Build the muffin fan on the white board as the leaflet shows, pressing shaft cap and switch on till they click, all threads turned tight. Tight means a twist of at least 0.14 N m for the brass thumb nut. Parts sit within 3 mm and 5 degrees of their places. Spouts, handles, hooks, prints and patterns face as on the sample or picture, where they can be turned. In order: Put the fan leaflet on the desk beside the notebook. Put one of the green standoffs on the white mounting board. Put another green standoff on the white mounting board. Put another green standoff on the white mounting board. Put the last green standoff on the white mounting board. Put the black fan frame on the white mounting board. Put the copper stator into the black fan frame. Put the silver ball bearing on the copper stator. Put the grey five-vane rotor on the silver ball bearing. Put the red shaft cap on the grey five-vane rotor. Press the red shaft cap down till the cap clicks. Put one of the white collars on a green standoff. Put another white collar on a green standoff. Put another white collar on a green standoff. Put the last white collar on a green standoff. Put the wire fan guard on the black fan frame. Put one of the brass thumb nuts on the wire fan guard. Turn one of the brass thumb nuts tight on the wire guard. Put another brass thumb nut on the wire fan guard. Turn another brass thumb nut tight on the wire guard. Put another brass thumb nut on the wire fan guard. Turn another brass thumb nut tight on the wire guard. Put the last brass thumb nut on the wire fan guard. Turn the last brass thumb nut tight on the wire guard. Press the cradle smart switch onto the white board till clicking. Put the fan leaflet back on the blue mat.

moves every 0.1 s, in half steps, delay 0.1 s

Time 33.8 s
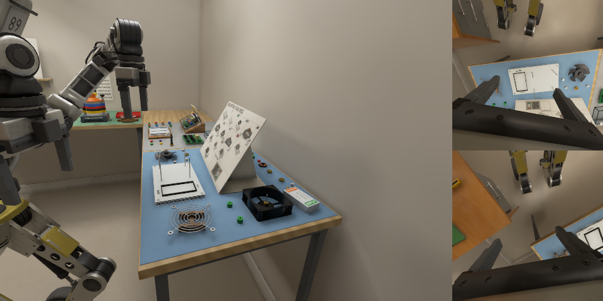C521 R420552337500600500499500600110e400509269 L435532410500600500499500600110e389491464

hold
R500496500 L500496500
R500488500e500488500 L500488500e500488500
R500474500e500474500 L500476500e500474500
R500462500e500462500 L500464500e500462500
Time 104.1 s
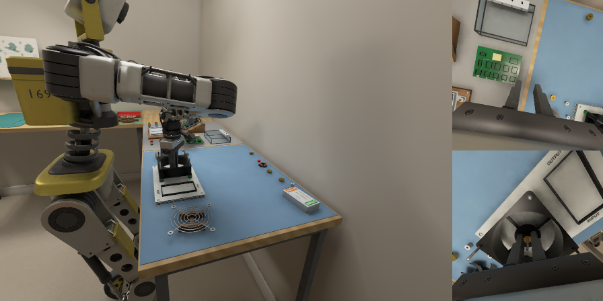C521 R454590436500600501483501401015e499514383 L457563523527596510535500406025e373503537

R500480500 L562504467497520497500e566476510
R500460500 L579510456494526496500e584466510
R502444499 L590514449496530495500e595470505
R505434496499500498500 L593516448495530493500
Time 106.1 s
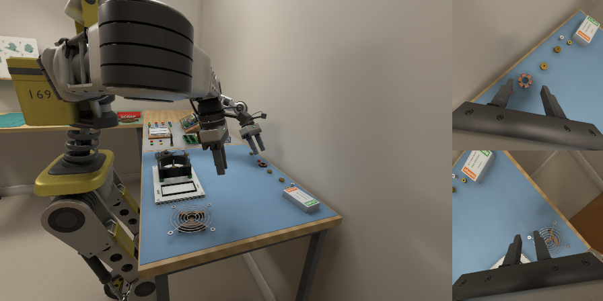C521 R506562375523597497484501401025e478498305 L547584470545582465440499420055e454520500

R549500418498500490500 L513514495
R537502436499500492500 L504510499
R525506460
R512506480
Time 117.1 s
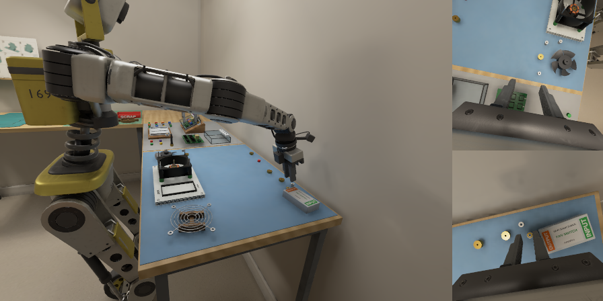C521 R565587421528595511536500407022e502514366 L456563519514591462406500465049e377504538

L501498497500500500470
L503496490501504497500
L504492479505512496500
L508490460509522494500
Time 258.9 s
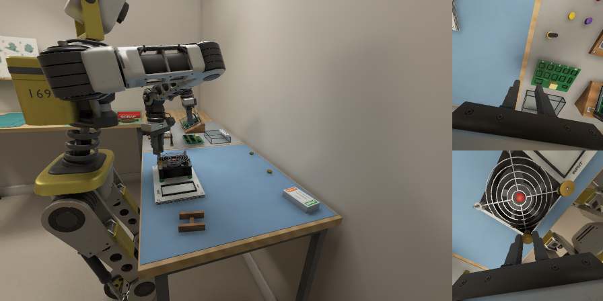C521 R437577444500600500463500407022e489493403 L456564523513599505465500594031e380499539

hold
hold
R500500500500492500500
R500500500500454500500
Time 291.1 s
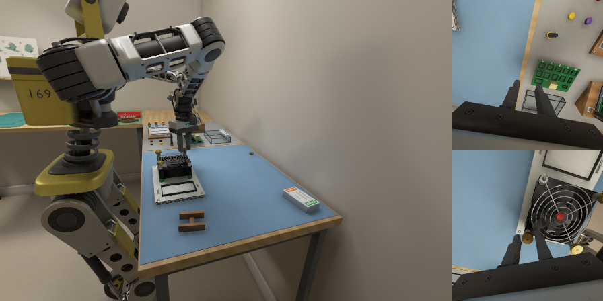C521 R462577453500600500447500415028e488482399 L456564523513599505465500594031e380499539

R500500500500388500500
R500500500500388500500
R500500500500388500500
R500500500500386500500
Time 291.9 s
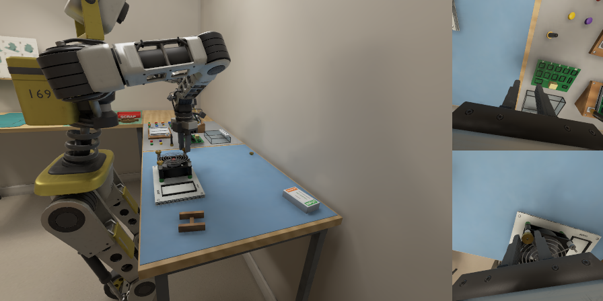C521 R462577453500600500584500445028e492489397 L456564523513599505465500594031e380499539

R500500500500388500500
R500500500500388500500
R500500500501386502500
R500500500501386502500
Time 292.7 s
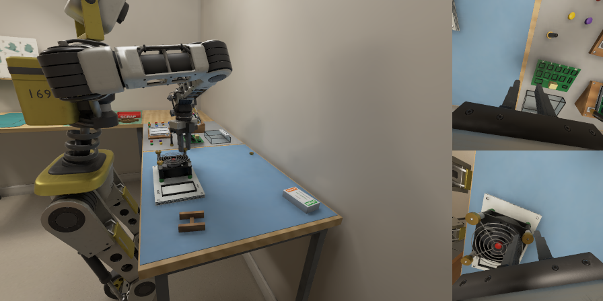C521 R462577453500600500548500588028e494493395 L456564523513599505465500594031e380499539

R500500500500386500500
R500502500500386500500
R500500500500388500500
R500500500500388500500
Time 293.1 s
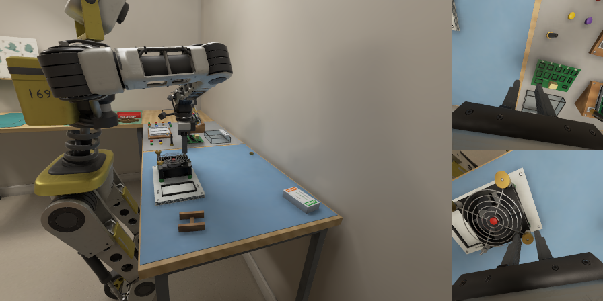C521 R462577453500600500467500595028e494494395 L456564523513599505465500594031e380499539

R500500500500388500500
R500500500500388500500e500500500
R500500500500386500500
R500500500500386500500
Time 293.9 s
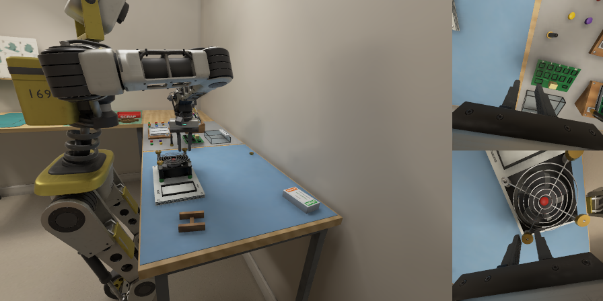C521 R462577453500600500404500472028e495497394 L456564523513599505465500594031e380499539

hold
R500500500500500500472
R500500500
hold
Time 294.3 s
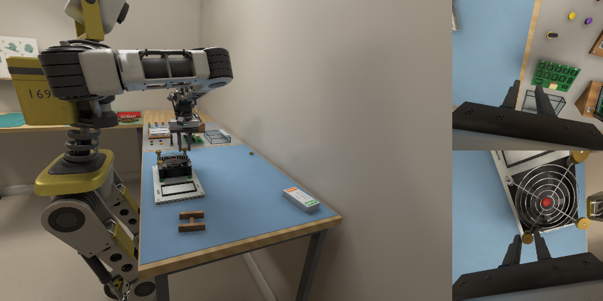C521 R462577453500600500405500470021e495497394 L456564523513599505465500594031e380499539

hold
R500500500500526500500
R500500500500570500500
R500500500500602500500e496492506
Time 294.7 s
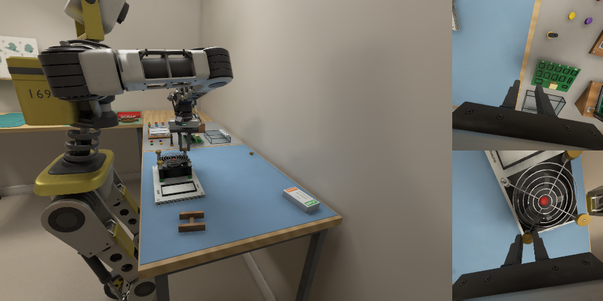C521 R462577453500600500400500493021e495497394 L456564523513599505465500594031e380499539

R500500500500612500500
R500500500500612500500
R500500500500614500500
R500500500500614500500
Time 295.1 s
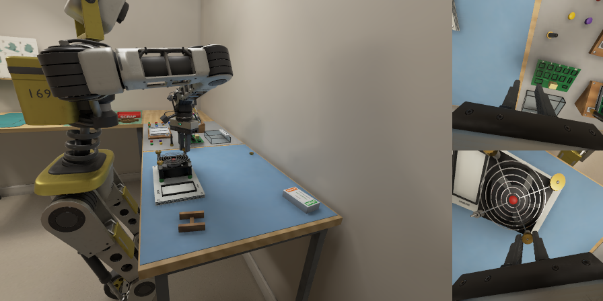C521 R462577453500600500420500560021e494495394 L456564523513599505465500594031e380499539

R500500500500614500500
R500500500500614500500e497490503
R500500500500614500500
R500500500500612500500
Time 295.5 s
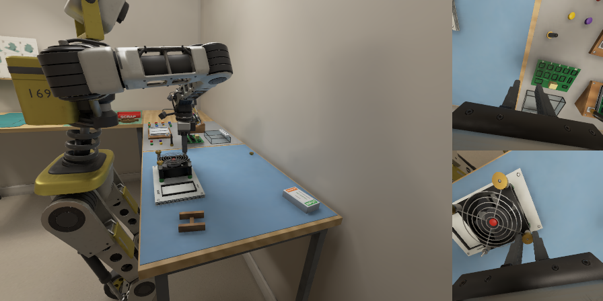C521 R462577453500600500491500600021e494494395 L456564523513599505465500594031e380499539

R500500500500612500500
R500500500500614500500e494490507
R500500500500614500500
R500500500498614501500
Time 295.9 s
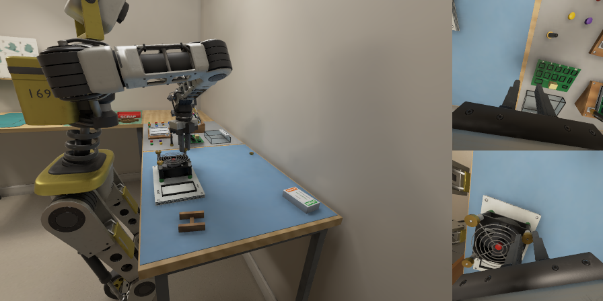C521 R462577453500600500568500574021e493493395 L456564523513599505465500594031e380499539

R500500500498614501500
R500500500500614500500
R500500500500614500500
R500500500500614500500e492484507
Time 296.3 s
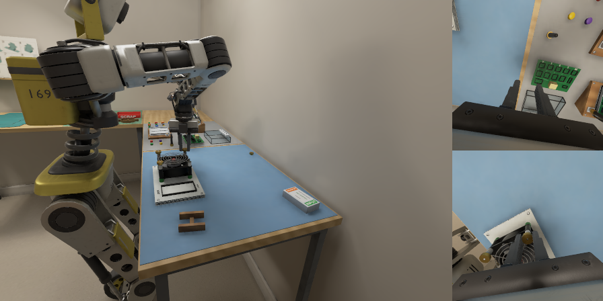C521 R462577453500600500599500489021e493491396 L456564523513599505465500594031e380499539

R500500500500612500500
R500500500500612500500
R500500500500614500500
R500500500500614500500
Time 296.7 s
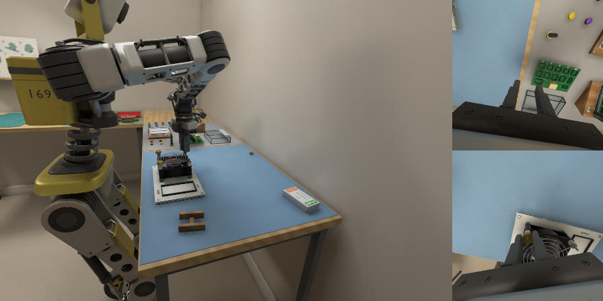C521 R462577453500600500559500419021e491488397 L456564523513599505465500594031e380499539

R500500500500614500500
R500500500500614500500
R500500500500614500500e488480509
R500500500500614500500
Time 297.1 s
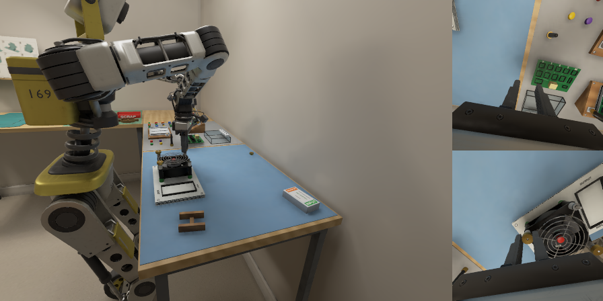C521 R462577453500600500490500401021e490486398 L456564523513599505465500594031e380499539

R500500500500614500500
R500500500500588500500
R500500500500544500500
hold
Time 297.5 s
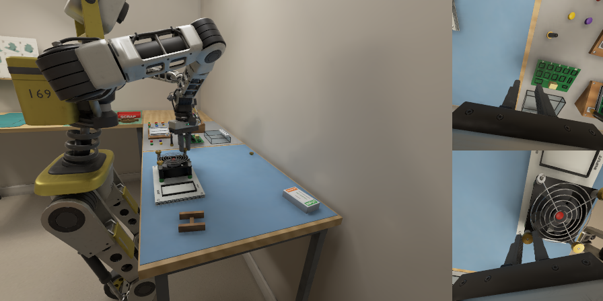C521 R462577453500600500427500431021e488481400 L456564523513599505465500594031e380499539

hold
R500500500500500500510
R500500500500500500508
hold
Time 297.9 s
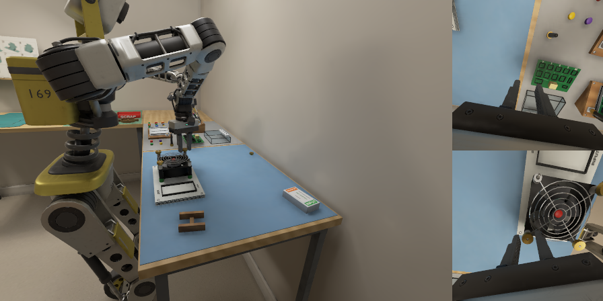C521 R462577453500600500427500432030e488481400 L456564523513599505465500594031e380499539

hold
R500500500500492500500
R500500500500454500500
R500500500500412500500
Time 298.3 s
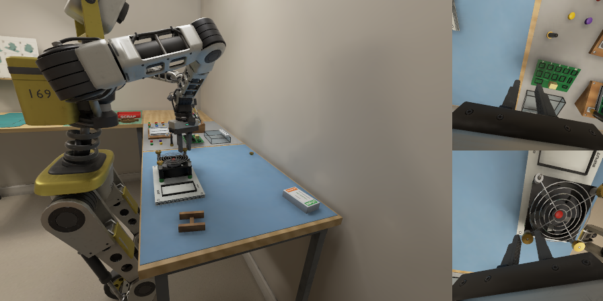C521 R462577453500600500431500428029e488482400 L456564523513599505465500594031e380499539

R500500500500390500500
R500500500500386500500
R500500500500386500500
R500500500500386500500
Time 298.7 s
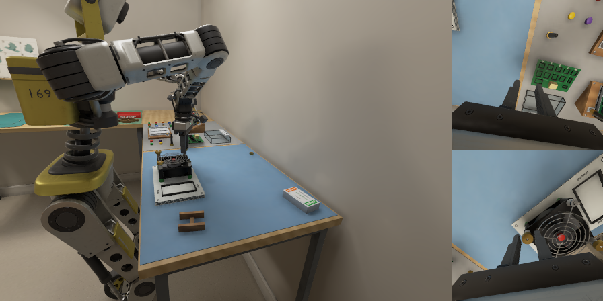C521 R462577453500600500503500400029e490485398 L456564523513599505465500594031e380499539

R500500500500386500500
R498500501500388500500
R500500500500388500500
R500500500500386500500e505510496
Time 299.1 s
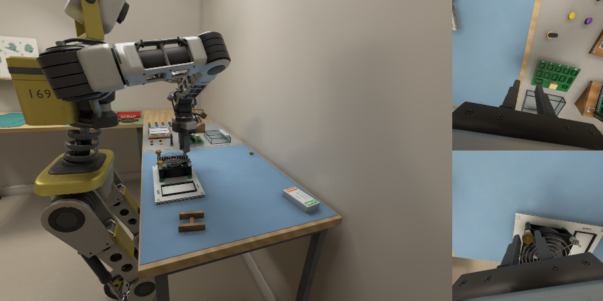C521 R462577453500600500576500435029e492489397 L456564523513599505465500594031e380499539

R500500500500386500500
R500500500500386500500
R500500500500386500500
R500500500500386500500
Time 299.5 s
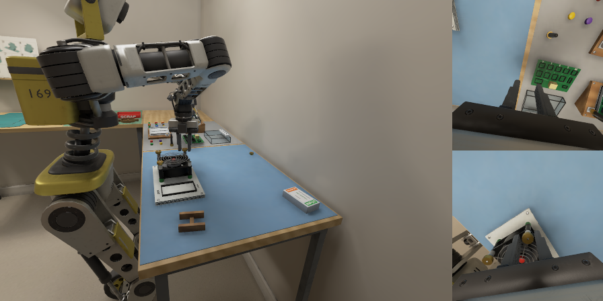C521 R462577453500600500599500513029e493491396 L456564523513599505465500594031e380499539

R500500500500386500500e500502500
R500500500500388500500
R500500500500388500500
R500500500498386501500
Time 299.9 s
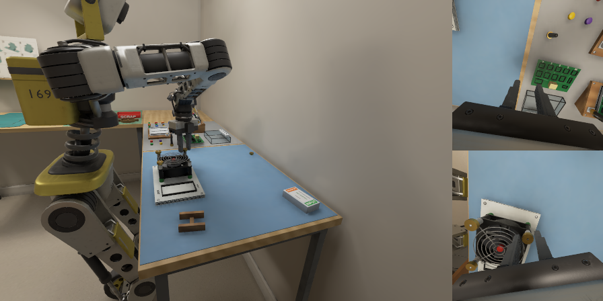C521 R462577453500600500558500582029e493492396 L456564523513599505465500594031e380499539

R500500500498386501500
R500500500500386500500
R500500500501386502500
R500500500501386502500
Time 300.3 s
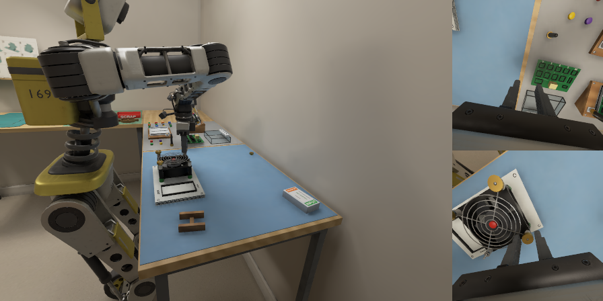C521 R462577453500600500478500597029e494494395 L456564523513599505465500594031e380499539

R500500500500388500500e500500500
R500500500500386500500
R500500500500386500500
R500502500500386500500
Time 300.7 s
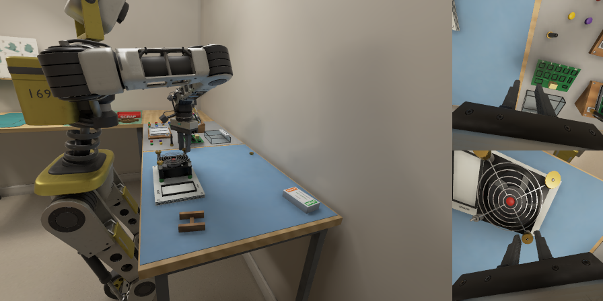C521 R462577453500600500408500540029e494496394 L456564523513599505465500594031e380499539

R500500500500386500500
R500500500500394500500
R500500500500434500500
R500500500500476500500
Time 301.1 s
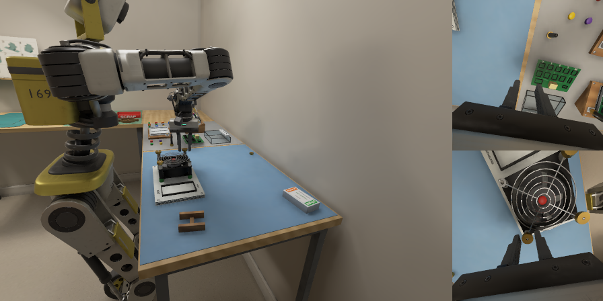C521 R462577453500600500403500474029e495497394 L456564523513599505465500594031e380499539

R500500500500496500500
R500500500500500500471
hold
hold
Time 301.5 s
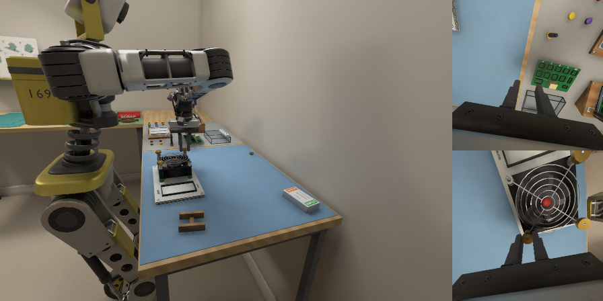C521 R462577453500600500405500470019e495497394 L456564523513599505465500594031e380499539

hold
R500500500500508500500
R500500500500546500500
R500500500500588500500e497490503
R500500500500608500500
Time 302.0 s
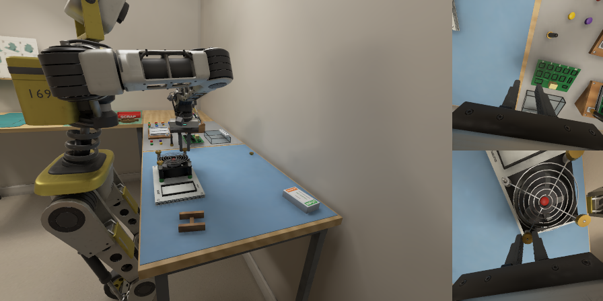C521 R462577453500600500401500483019e495497394 L456564523513599505465500594031e380499539

R500500500500612500500
R500500500500614500500
R500500500500614500500
R500500500500614500500
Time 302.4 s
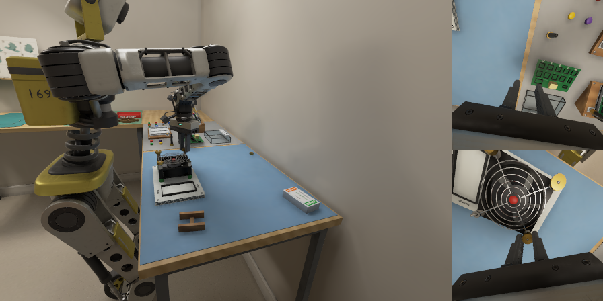C521 R462577453500600500420500560019e494496394 L456564523513599505465500594031e380499539

R500500500500614500500
R500500500500614500500e497488503
R500500500500614500500
R500500500500614500500
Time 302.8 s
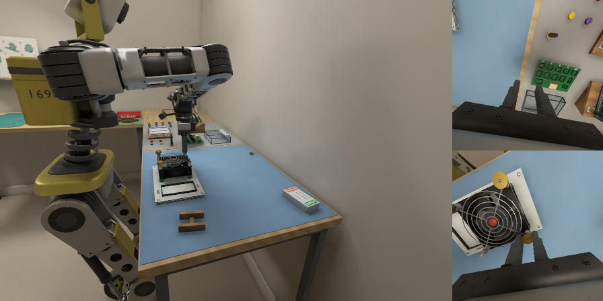C521 R462577453500600500490500600019e494494395 L456564523513599505465500594031e380499539

R500500500498614501500
R500500500498612501500
R500500500500612500500
R500500500500614500500e495486504
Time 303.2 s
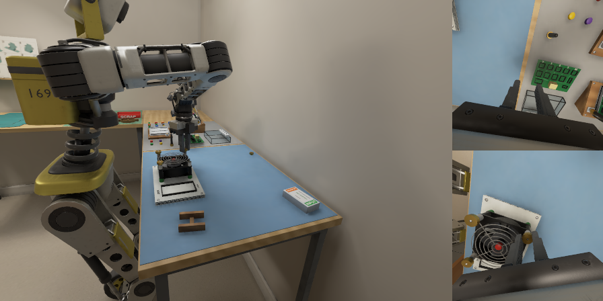C521 R462577453500600500567500574019e494493395 L456564523513599505465500594031e380499539

R500500500500614500500
R500500500500614500500
R500500500500614500500
R500500500500614500500
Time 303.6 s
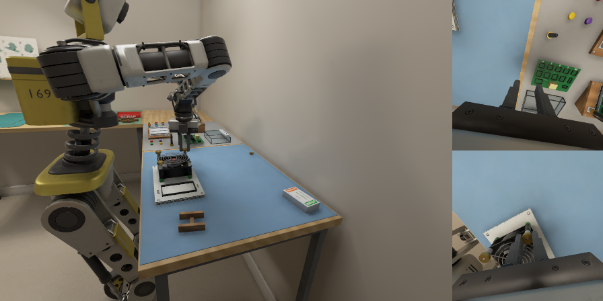C521 R462577453500600500600500500019e493491396 L456564523513599505465500594031e380499539

R500500500500614500500e492486507
R500500500500614500500
R500500500500614500500
R500500500500612500500
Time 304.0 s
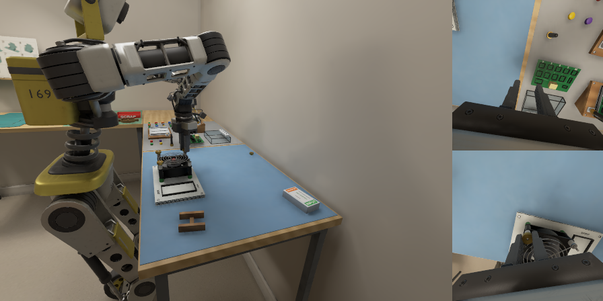C521 R462577453500600500567500426019e492488397 L456564523513599505465500594031e380499539

R500500500500612500500
R500500500500614500500
R500500500500614500500e488480509
R500500500500614500500
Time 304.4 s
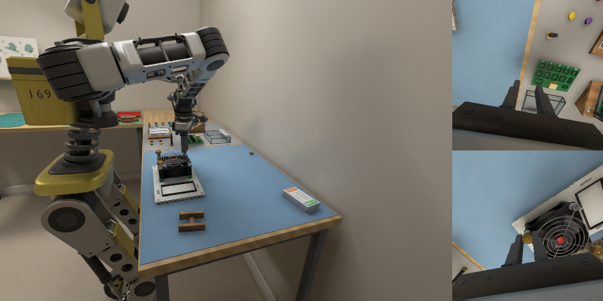C521 R462577453500600500480500402019e490485398 L456564523513599505465500594031e380499539

R500500500500606500500
R500500500500568500500
hold
hold
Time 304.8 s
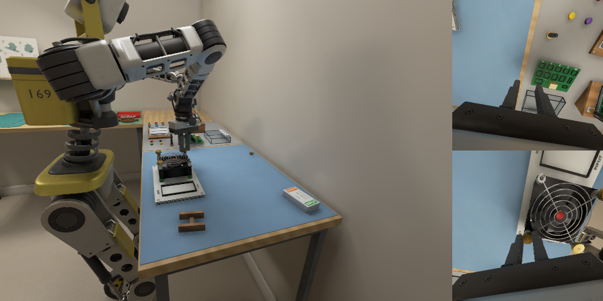C521 R462577453500600500429500430019e488482399 L456564523513599505465500594031e380499539

R500500500500500500500
hold
R500500500500500500510
R500500500500500500509
hold
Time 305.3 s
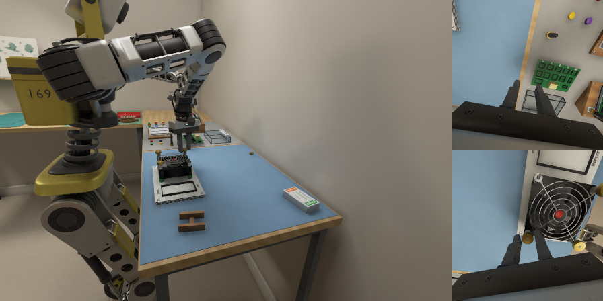C521 R462577453500600500427500431028e488482399 L456564523513599505465500594031e380499539

hold
R500500500500492500500
R500500500500454500500
R500500500500412500500
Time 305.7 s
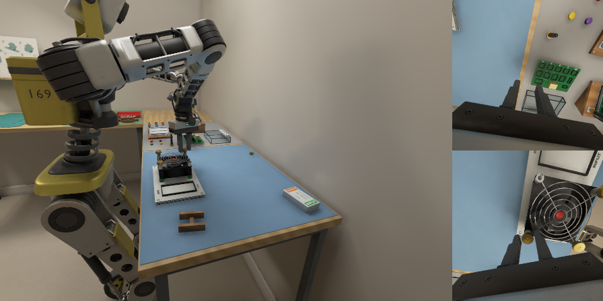C521 R462577453500600500432500427028e488482399 L456564523513599505465500594031e380499539

R500500500500390500500
R500500500500386500500
R500500500500386500500
R500500500500388500500
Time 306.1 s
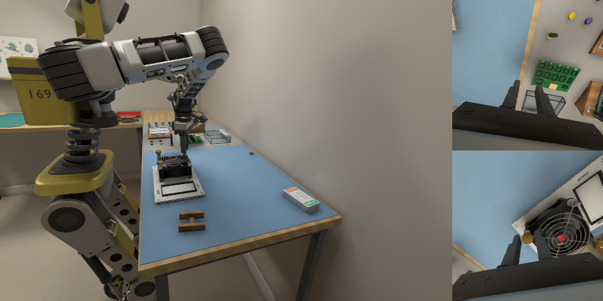C521 R462577453500600500504500400028e490486398 L456564523513599505465500594031e380499539

R500500500500388500500
R500500500500386500500
R500500500500386500500
R500500500500386500500
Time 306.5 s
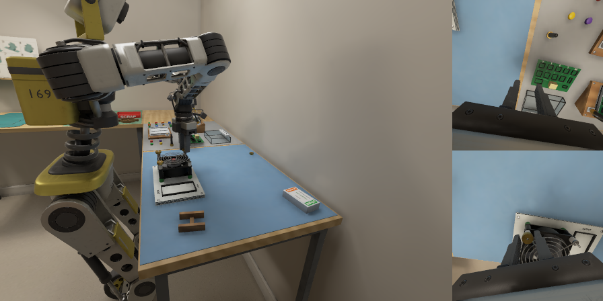C521 R462577453500600500576500435028e492489397 L456564523513599505465500594031e380499539

R500500500500386500500e502506499
R500500500500386500500
R500502500500388500500
R500500500500388500500
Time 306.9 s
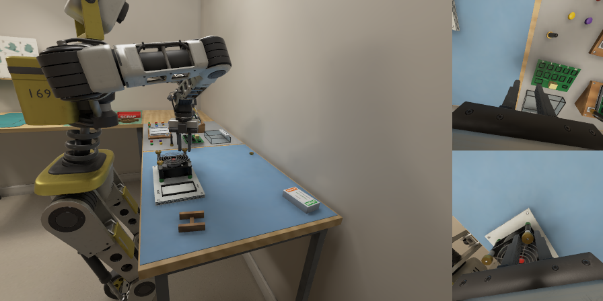C521 R462577453500600500597500523028e493492396 L456564523513599505465500594031e380499539

R500500500500386500500
R500500500500386500500
R500500500498386501500
R500500500498386501500
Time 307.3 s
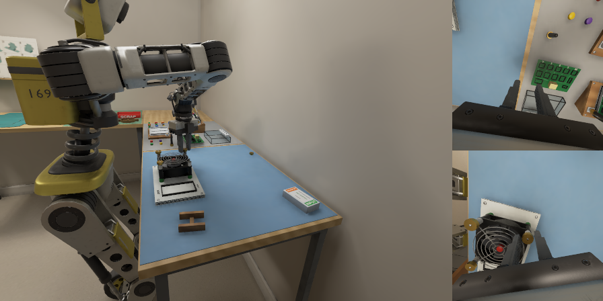C521 R462577453500600500557500582028e494493395 L456564523513599505465500594031e380499539

R500500500500388500500e500502500
R500500500501388502500
R500500500500386500500
R500500500500386500500
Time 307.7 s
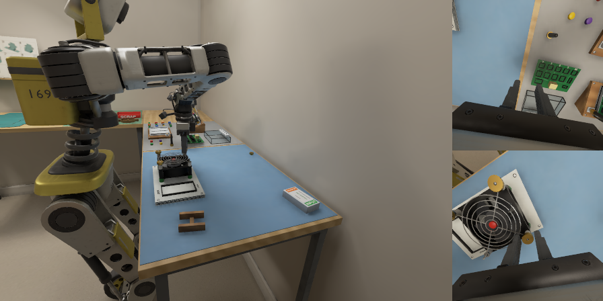C521 R462577453500600500468500595028e494495395 L456564523513599505465500594031e380499539

R500500500500386500500
R500500500500386500500
R500500500500386500500
R500500500500388500500e500500500
